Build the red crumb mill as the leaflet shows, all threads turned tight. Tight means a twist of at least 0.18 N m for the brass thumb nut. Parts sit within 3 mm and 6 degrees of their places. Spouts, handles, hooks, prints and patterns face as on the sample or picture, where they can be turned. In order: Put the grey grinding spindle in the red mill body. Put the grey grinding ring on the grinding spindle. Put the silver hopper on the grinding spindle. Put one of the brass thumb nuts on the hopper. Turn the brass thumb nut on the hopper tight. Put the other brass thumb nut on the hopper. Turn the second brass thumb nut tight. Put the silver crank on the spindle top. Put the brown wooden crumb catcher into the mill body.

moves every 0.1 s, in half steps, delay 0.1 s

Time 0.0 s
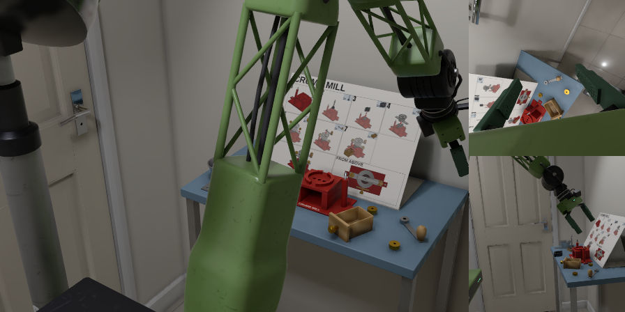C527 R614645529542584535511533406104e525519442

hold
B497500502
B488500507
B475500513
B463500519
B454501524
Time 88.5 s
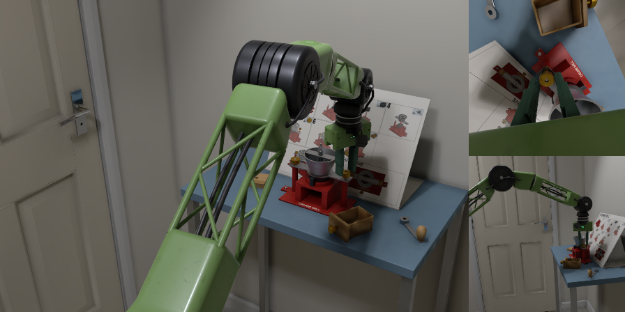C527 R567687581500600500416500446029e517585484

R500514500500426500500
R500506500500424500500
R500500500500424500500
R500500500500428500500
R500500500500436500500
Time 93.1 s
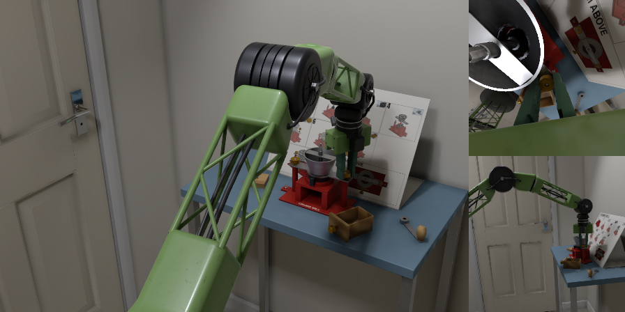C527 R567690581500600500590500543023e518586485

R501500502500556500500
R501500502500532500500
R501500502500512500500
hold
hold
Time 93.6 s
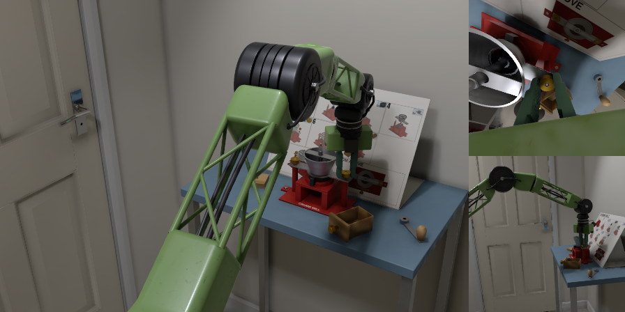C527 R567690581500600500600500505023e518586485

R500500500500500500500
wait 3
R500500500500500500510
R500500500500500500506
hold
hold
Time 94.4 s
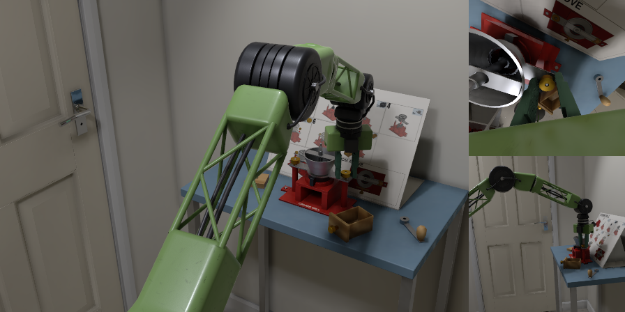C527 R567690581500600500600500505030e518586485

R500500500500492500500
R501500502500472500500
R501500502500450500500
R500500500500434500500
R500500500500428500500
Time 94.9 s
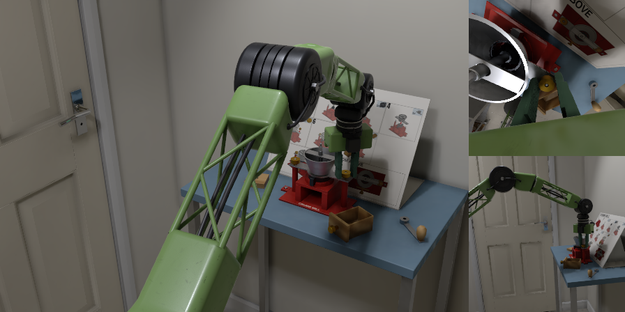C527 R567690581500600500597500526029e518586485

R500500500500426500500
R500500500500426500500
R500500500500426500500
R500498500500424500500
R500494500500424500500
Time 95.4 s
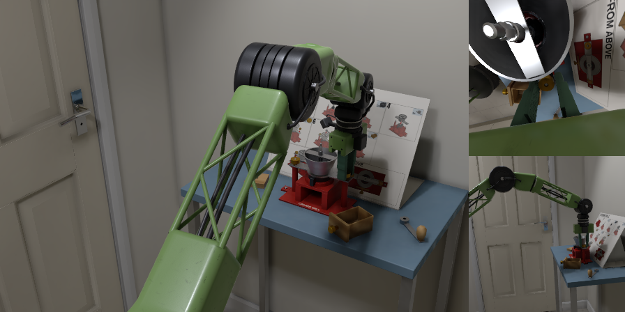C527 R567690581500600500557500582029e518586485

R500486500500426500500
R500482500500426500500
R500482500500426500500
R500488500500424500500
R500496500500424500500
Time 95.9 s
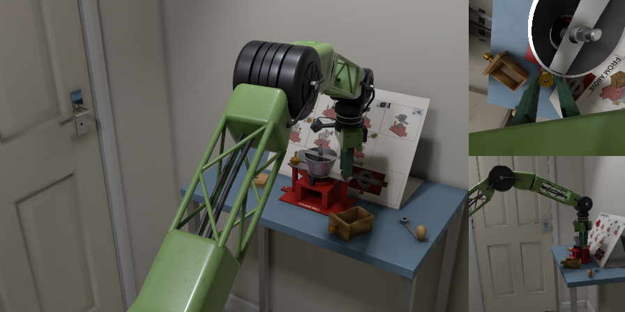C527 R567686581500600500489500599029e517585484

R500500500500426500500
R500500500500426500500
R500500500500426500500
R500500500500426500500
R500500500500424500500
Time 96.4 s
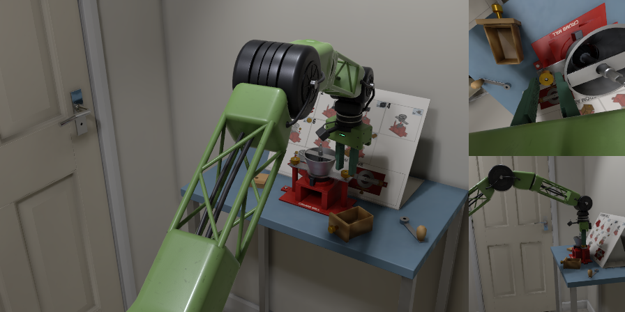C527 R567686581500600500426500568029e517584484

R500500500500424500500
R500500500500426500500
R500500500500426500500
R500500500500424500500
R500502500500424500500
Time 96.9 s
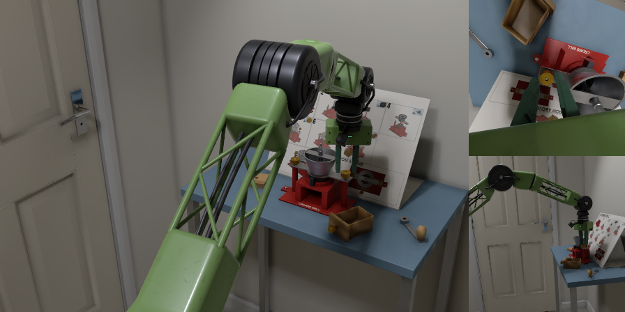C527 R567686581500600500400500502029e517584484

R500506500500426500500
R500512500500426500500
R500518500500426500500
R500518500500426500500
R500510500500424500500
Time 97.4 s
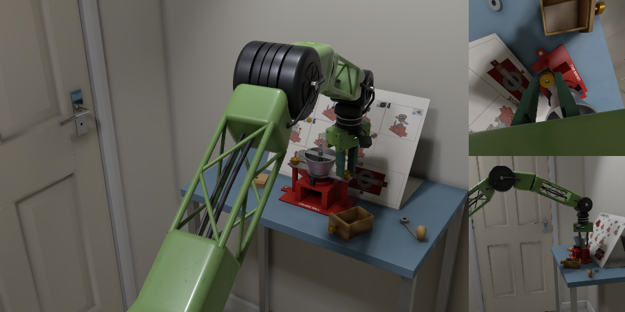C527 R567688581500600500423500436029e517585485

R500502500500424500500
R500500500500426500500
R500502500500430500500
R500500500500438500500
R500500500500452500500
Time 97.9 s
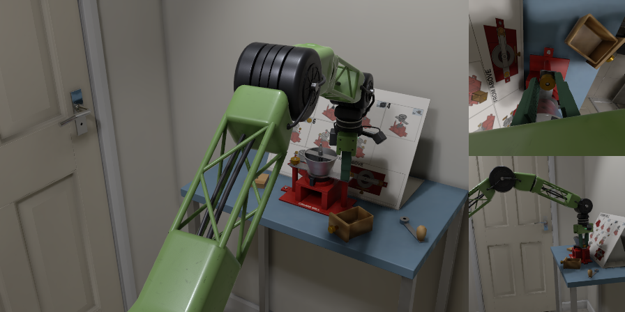C527 R567690581500600500483500401029e518586485

R500500500500476500500
R500500500500494500486
hold
hold
hold
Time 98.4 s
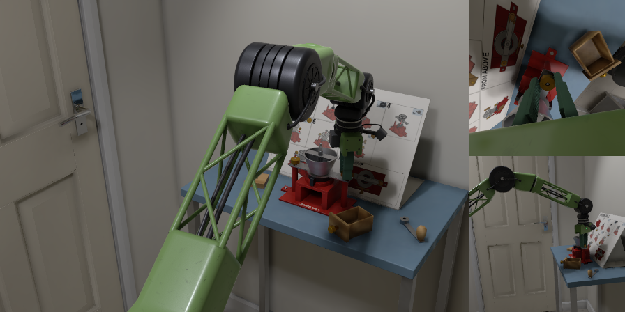C527 R567690581500600500505500400024e518586485

hold
hold
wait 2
R501500502500522500500
R501500502500546500500
R501500502499564498500
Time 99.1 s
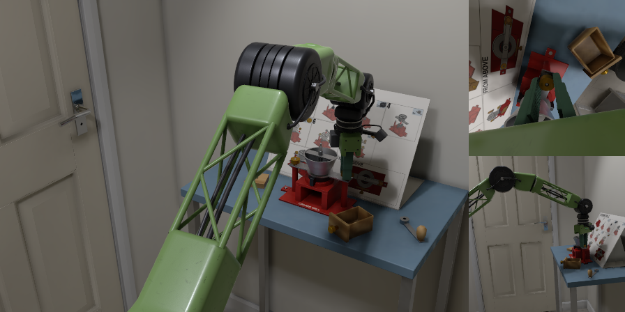C527 R567690581500600500494500400023e518586485

R501500502499572498500
R501500502500576500500
R501500502500578500500
R501500502500576500500
R501500502500576500500
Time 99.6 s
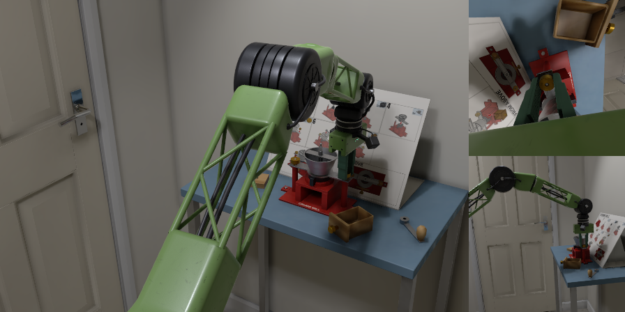C527 R567690581500600499432499426023e518586485

R501500502500578500500
R501500502499578498500
R501500502499576498500
R501500502500576500500
R501500502500578500500
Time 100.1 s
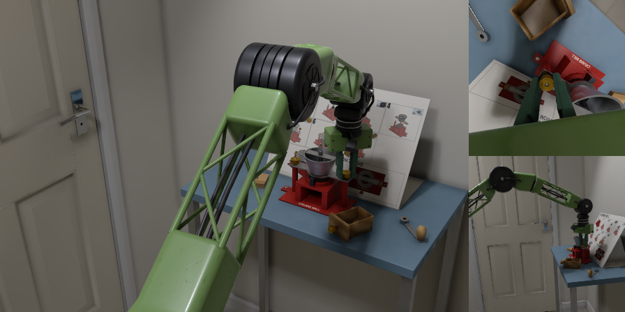C527 R567690581500600499401500489023e518586485

R501500502500578500500
R501500502500576500500
R501500502500576500500
R501500502499578498500
R501500502499578498500
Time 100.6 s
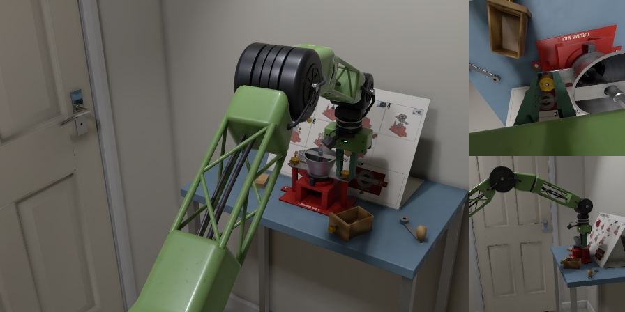C527 R567690581499600499418500557023e518586485

R501500502500576500500
R501500502500576500500
R501500502500578500500
R501500502500578500500
R501500502500576500500
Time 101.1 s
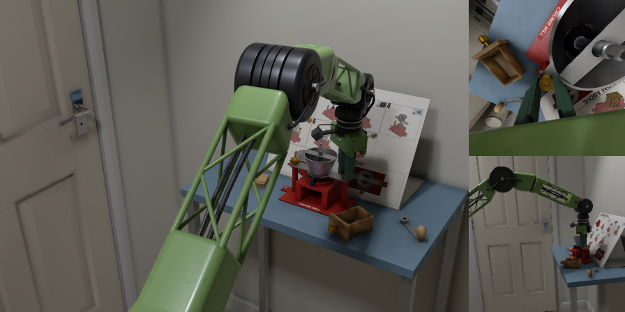C527 R567690581499600499476500597023e518586485

R501500502500576500500
R501500502500576500500
R501500502499578498500
R501500502499578498500
R501500502500576500500
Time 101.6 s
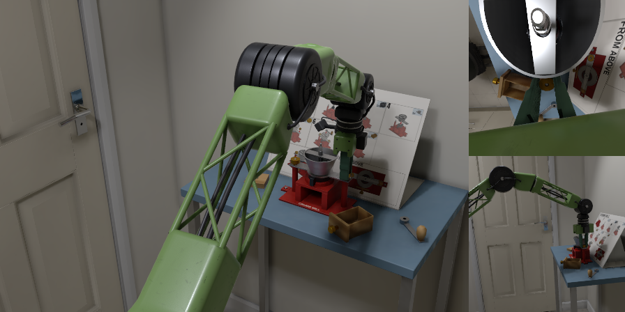C527 R567690581500600500546501589023e518586485

R501500502500576500500
R501500502500578500500
R501500502500578500500
R501500502500574500500
R501500502500566500500
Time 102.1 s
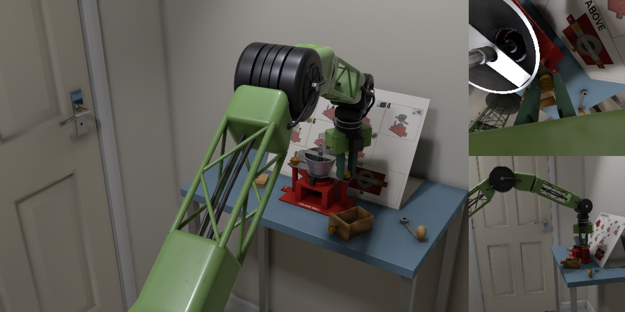C527 R567690581499600500593501537023e518586485

R501500502500556500500
R501500502500534500500
hold
hold
R500500500
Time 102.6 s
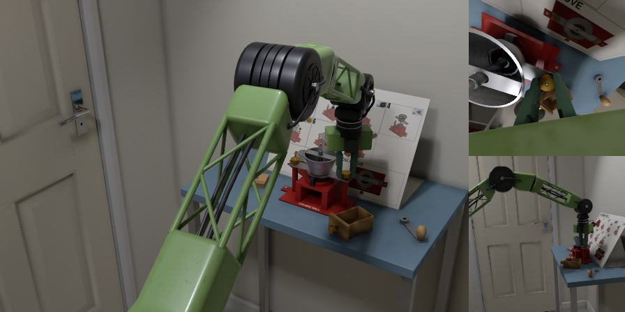C527 R567690581500600500600500505023e518586485

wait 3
R500500500500500500510
R500500500500500500506
hold
hold
R500500500500498500500
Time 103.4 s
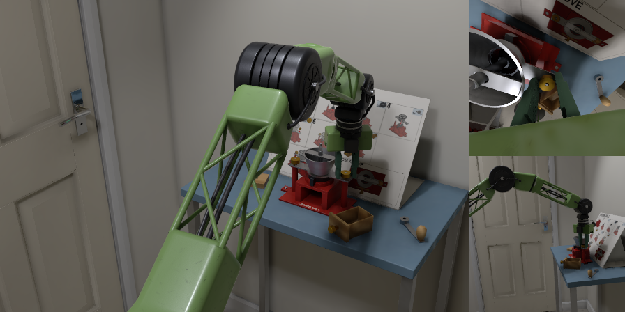C527 R567690581500600500600500505029e518586485

R500500500500482500500
R501500502500460500500
R501500502499442498500
R500500500499430498500
R500500500500426500500
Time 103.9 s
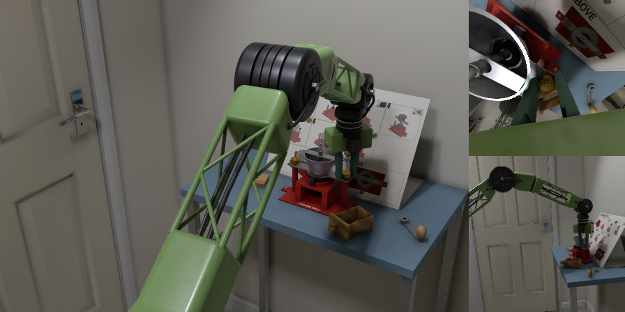C527 R567690581500600500595500532029e518586485

R500500500500426500500
R500500500500426500500
R500498500500426500500
R502496499500424500500
R500490500500424500500
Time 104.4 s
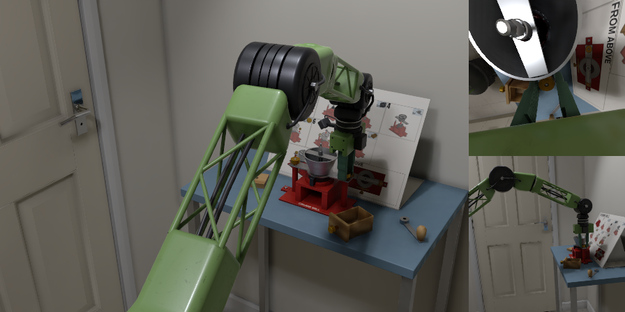C527 R567690581500600500551500586029e517586485

R500484500500426500500
R500480500500426500500
R500486500500426500500
R500494500500426500500
R500500500498424501500
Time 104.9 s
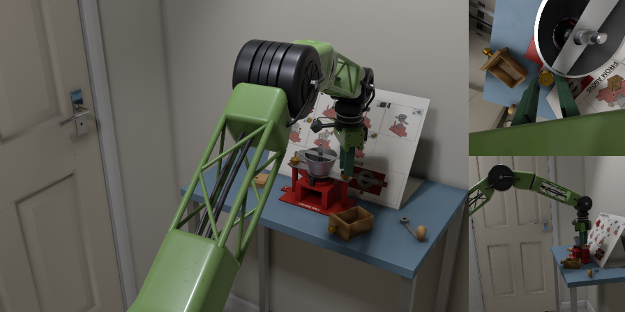C527 R567686581500600500482500598029e517584484

R500500500498424501500
R500500500500426500500
R500500500500426500500
R500498500500424500500
R500500500500424500500
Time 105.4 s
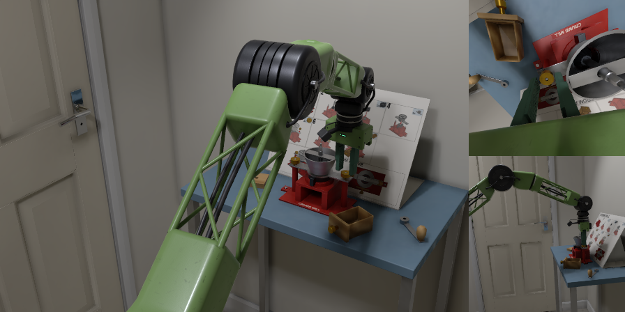C527 R567686581500600500422500562029e517585484

R500500500500426500500
R500500500500426500500
R500500500500426500500
R500500500500426500500
R500504500500424500500
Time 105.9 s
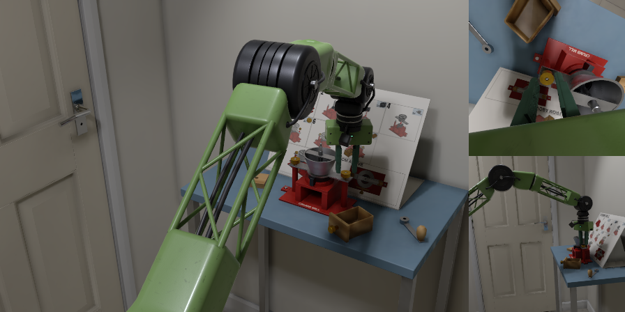C527 R567686581500600500400500495029e517584484

R500510500500424500500
R500516500500426500500
R500520500500426500500
R500514500500426500500
R500506500500424500500
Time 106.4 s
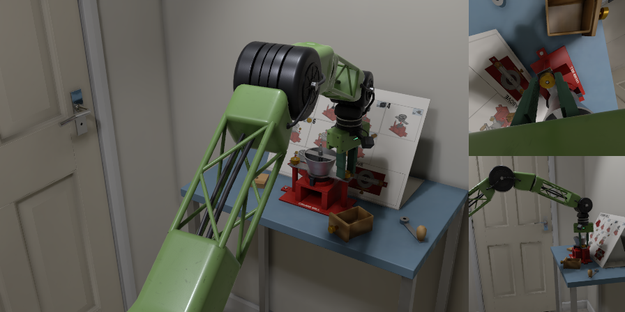C527 R567689581500600500428500430029e517586485

R500500500500424500500
R500500500500426500500
R500500500500434500500
R500500500500444500500
R500500500500464500500
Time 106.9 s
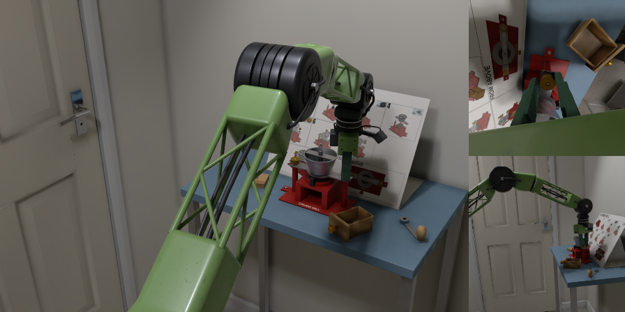C527 R567690581500600500489500401029e518586485

R500500500500486500486
hold
hold
hold
hold
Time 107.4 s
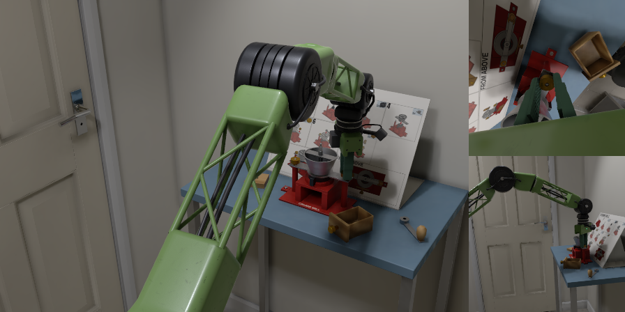C527 R567690581500600500506500400023e518586485

hold
R501500502500524500500
R501500502500548500500
R501500502500562500500
R501500502500572500500
R499500502500576500500
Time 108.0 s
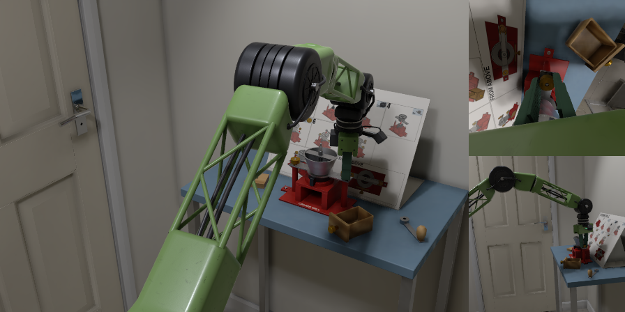C527 R567690581500600500477500403023e518586485

R499500502499578498500
R501500502499578498500
R501500502500576500500
R501500502500576500500
R501500502500578500500
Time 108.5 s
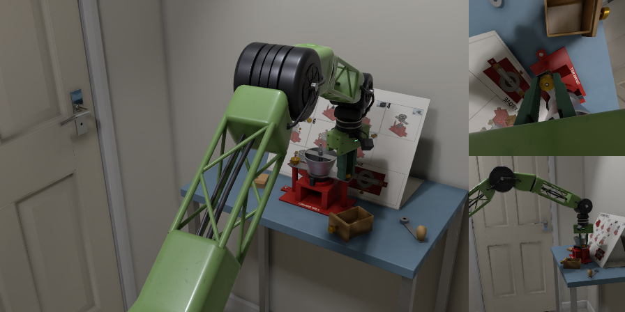C527 R567690581500600499419500442023e518586485

R499500502500578500500
R501500502500578500500
R501500502500576500500
R501500502500576500500
R501500502500578500500
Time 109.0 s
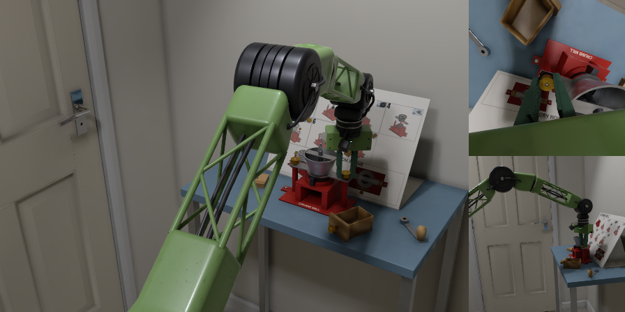C527 R567690581500600499401500510023e518586485

R501500502500578500500
R501500502500578500500
R501500502500576500500
R501500502500576500500
R501500502500578500500
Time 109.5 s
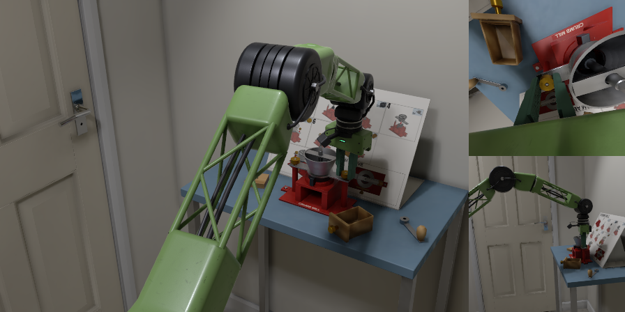C527 R567690581499600499432500573023e518586485

R501500502500578500500
R501500502500578500500
R501500502500576500500
R501500502500576500500
R501500502498578501500
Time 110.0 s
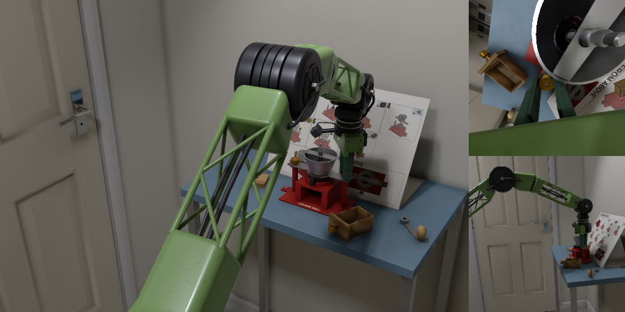C527 R567690581499600500497500600023e518586485

R501500502498578501500
R501500502500576500500
R501500502499576498500
R501500502499578498500
R501500502500578500500
